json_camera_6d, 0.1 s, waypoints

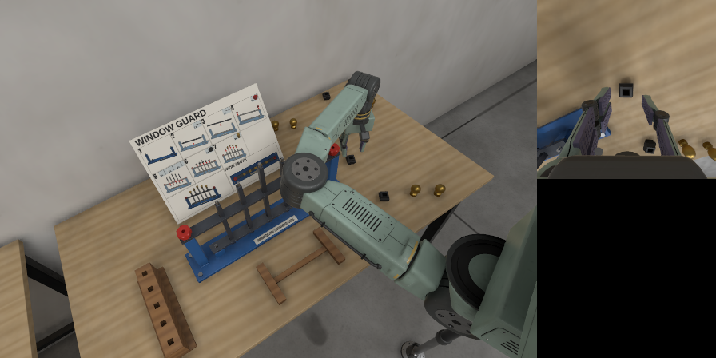R 281 -104 1052, 9 60 79, 99 -13 -2, 50. Base. Camera 874, -9 -60 -80
{"arm": {"position": [0.281, -0.104, 1.052], "rotation": [-0.088, -0.790, 0.607, 0.992, -0.128, -0.022], "gripper": 0.050}, "base": [0.000, 0.000, 0.000]}

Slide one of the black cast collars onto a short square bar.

{"arm": {"position": [0.283, -0.091, 1.070], "rotation": [-0.089, -0.790, 0.606, 0.991, -0.129, -0.022], "gripper": 0.050}, "base": [-0.001, 0.000, 0.000]}
